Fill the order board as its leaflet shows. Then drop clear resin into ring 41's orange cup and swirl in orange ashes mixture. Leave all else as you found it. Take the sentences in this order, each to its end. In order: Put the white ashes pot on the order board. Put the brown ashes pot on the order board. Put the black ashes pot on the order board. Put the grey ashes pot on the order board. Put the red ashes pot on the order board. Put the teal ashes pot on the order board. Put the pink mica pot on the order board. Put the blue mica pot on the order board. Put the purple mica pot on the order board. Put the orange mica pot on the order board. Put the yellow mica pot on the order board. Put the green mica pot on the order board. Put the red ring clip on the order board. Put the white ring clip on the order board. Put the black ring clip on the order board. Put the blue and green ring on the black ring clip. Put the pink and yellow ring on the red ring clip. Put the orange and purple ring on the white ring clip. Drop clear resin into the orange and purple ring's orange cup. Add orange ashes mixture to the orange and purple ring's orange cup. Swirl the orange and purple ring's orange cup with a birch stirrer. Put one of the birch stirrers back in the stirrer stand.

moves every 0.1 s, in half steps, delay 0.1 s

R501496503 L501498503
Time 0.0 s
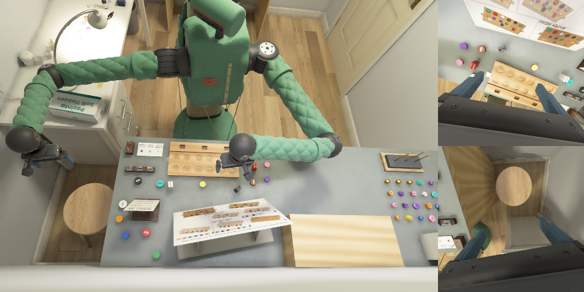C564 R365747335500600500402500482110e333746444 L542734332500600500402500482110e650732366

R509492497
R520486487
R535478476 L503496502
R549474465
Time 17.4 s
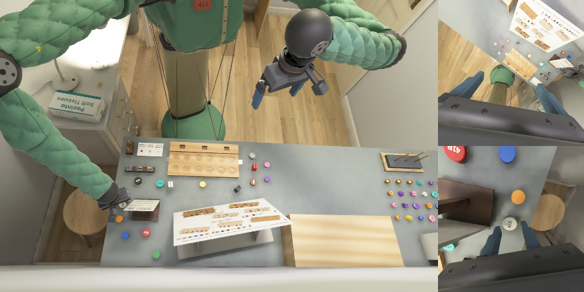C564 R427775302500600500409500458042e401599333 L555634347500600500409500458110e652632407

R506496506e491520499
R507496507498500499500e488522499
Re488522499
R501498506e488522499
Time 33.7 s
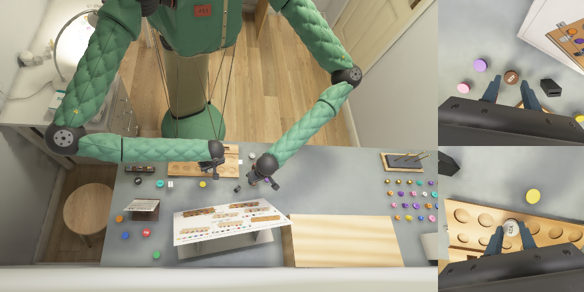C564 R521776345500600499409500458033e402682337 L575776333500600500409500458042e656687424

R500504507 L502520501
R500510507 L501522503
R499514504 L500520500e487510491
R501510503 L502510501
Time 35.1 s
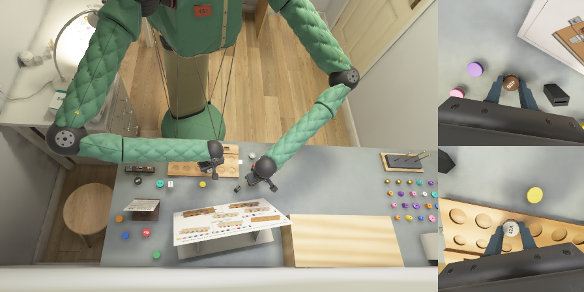C564 R521779345501600499409500458042e402683338 L575782333500600500409500458033e655689424

hold
R502494501 L501494503
R499480502 L498478503
R492462502 L492460504
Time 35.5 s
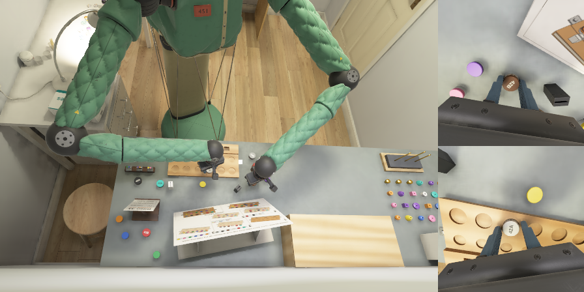C564 R521778345501600499409500458042e401683337 L575781333500600500409500458033e655688424

R464458496 L470450509
R435464493e446462512 L447448515
R414474489502500501500 L425450520
R406484486 L412458521e463498461
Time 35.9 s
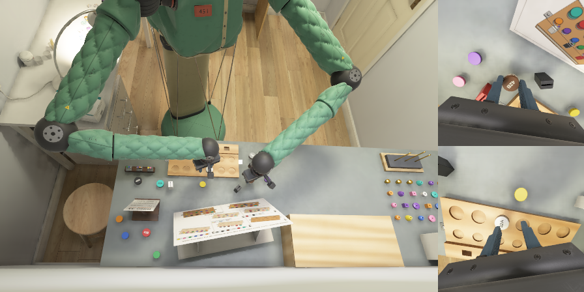C564 R511770344501600499409500458042e389675341 L566771334501600499409500458033e653686420

R403494484 L406468522e457500457
R405496485 L410474520e453506459
R405496485 L408482523e449514461
R402496485 L405488524e442520461
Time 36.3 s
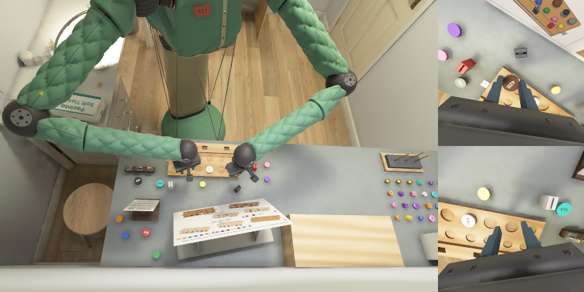C564 R490770339501600499409500458042e370668350 L546765338501600500409500458033e644686411

R402496485 L405496524e437522461
R402496485 L404504522e432524462
R405496485 L405512524e429528465
R402496485 L408520523e429530470
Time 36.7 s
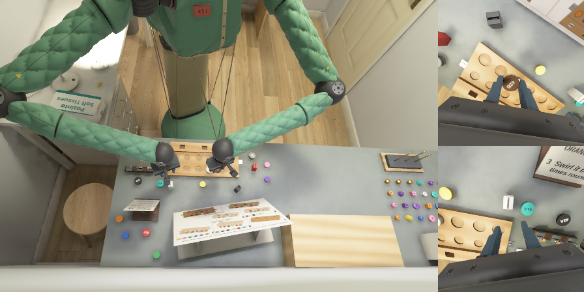C564 R468769335500600499409500458042e354660362 L524765342501600500409500458033e631691403

R405498485 L426528518e438532478
R407502484 L446534512499500502500e447532486
R420510487 L470534509e464524493
R436518491 L487528506
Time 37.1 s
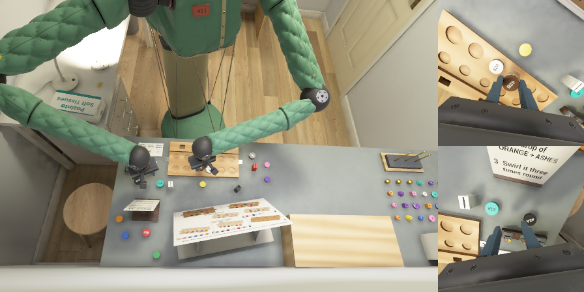C564 R447770331500600499409500458042e343653373 L509773345500600500409500458033e621697400

R463524495 L499518502
R484524499 L502510504
R494518501502500501500 L502504504
R499510502
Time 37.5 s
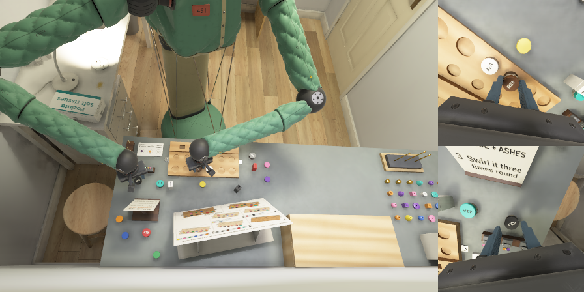C564 R439776329500600500409500458042e342654375 L508777345500600499409500458033e620698401

hold
hold
L501496503
hold
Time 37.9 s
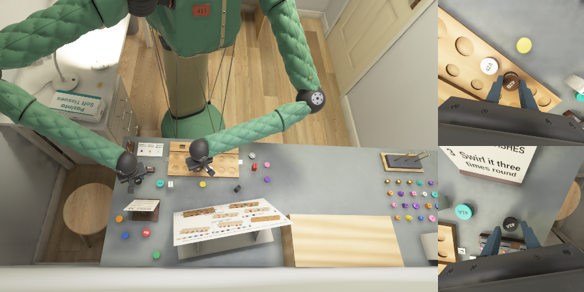C564 R439777329500600500409500458042e342654375 L508777346500600499409500458033e620698401

R502498504
R502508504 L502500501
R502516504 L503504499
R502518504 L502512501
R502516504 L501516503
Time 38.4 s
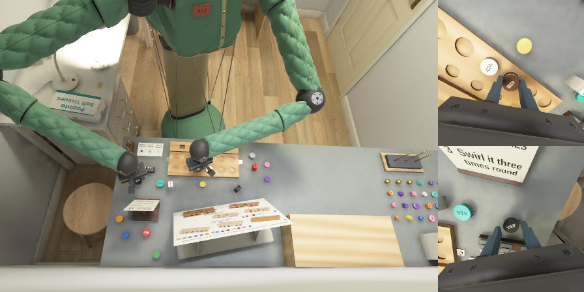C564 R439780330500600500409500458042e344655374 L508778345500600500409500458033e620699401

R501508503
L502500501
hold
hold
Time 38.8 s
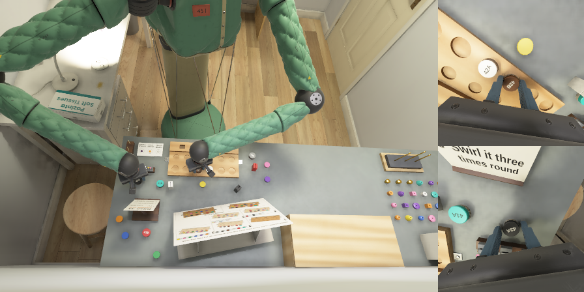C564 R439782330500600500409500458042e344656373 L508780345500600500409500458033e619700401

L501496503
hold
hold
hold
R501496503498500499485 L501498503500500500514
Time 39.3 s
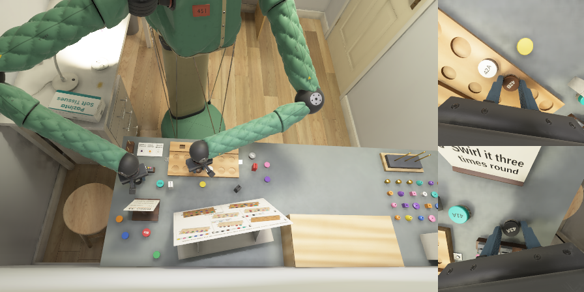C564 R439782330500600500409500458042e344656373 L508780345500600500409500458033e619700401

L501498503500500500509
hold
hold
hold
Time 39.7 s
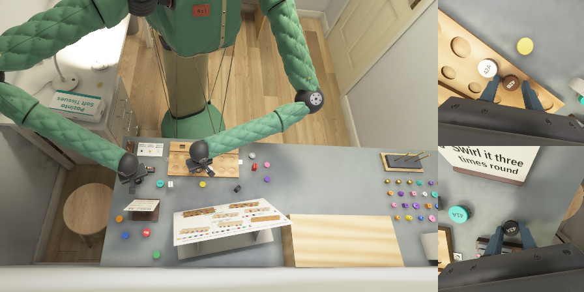C564 R439782330501600500409500458033e344656374 L508780345500600500409500458042e619700401

R502496504500500500493
R502490504 L503490502
R503472502499500502504 L503474502
R514454507 L514460507
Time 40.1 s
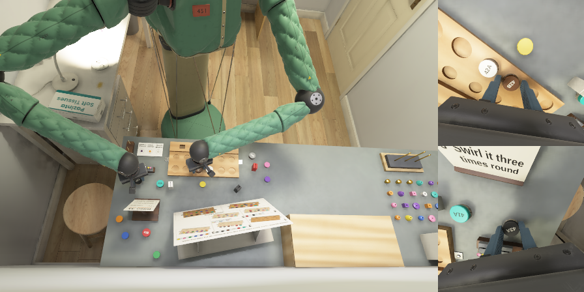C564 R440779330500600499409500458033e343655374 L509778345500600500409500458042e620699401

R536446514 L541458515
R560444518 L567466523e556478520
R579448521 L585476528e568478531
R587460524 L591488529e569484541
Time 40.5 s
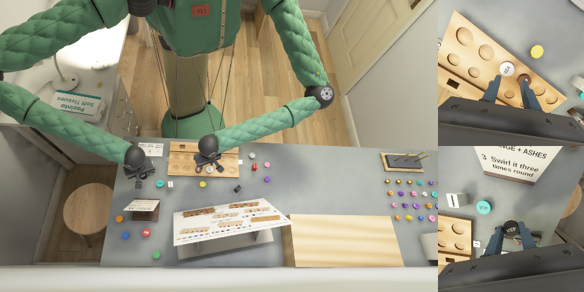C564 R452768333500600499409500458033e346655371 L522770349500600499409500458042e633694407

R590470526 L593494530e568486545
R592478527 L594494531e569484548
R594490529 L592494532e565484550
R597500528 L594494531e564482555
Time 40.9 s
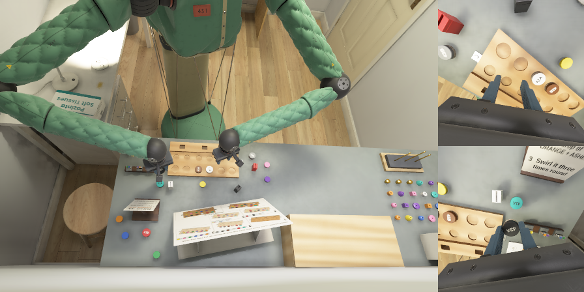C564 R472764339500600499409500458033e357661360 L542770356500600499409500458042e649690419

R597512528 L594496531e563480556
R586524526 L593496530e559480556
R569532522501500498500 L593498530e557482559
R548536515 L588504530e549484556
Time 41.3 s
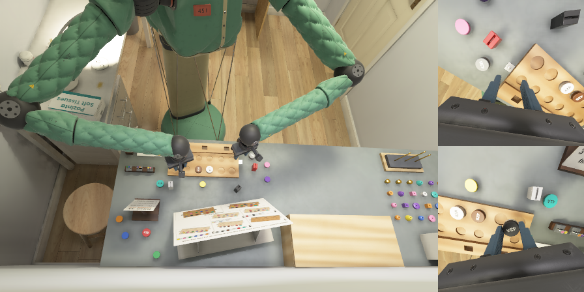C564 R490769344500600500409500459033e372670350 L562769363500600499409499458042e664685433

R525534509 L573514527
R508528506 L552520520
R502518504 L530526513
R501508503 L513524506
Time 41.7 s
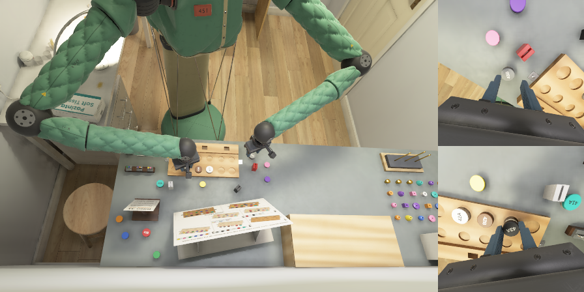C564 R494776345500600500409500459033e376675348 L574774367500600499409500458042e670685442

L505518503
L502510501
hold
hold
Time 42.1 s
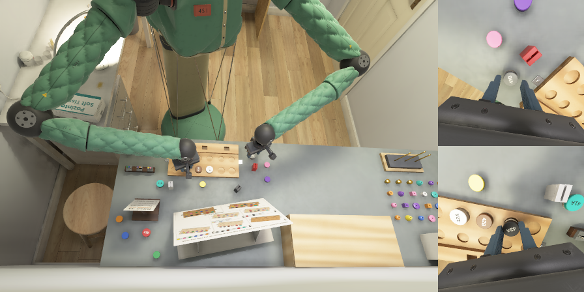C564 R494776345501600500409500458033e376675348 L575777367500600500409500458042e670686443

hold
R501500503 L502508504
R499504502 L502518504
R501512503 L501520503
R501514503e514506493 L501516503
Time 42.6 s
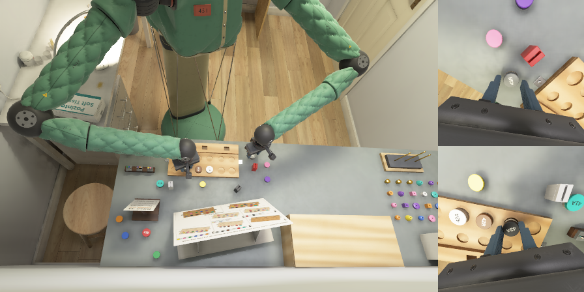C564 R494777345501600500409500459033e376676348 L575780367500600500409500458042e669688443

R501508503 L501508503
R502500501
L501498503
hold
hold
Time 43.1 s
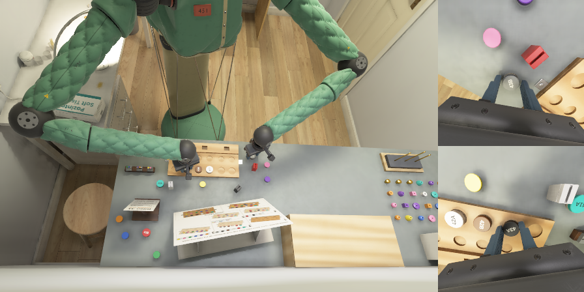C564 R494779345501600500409500458033e377676348 L575782367500600500409500458042e669689443

hold
R501500503498500499514 L502498501500500500485
R501500503498500499509
L501496503
R501498503
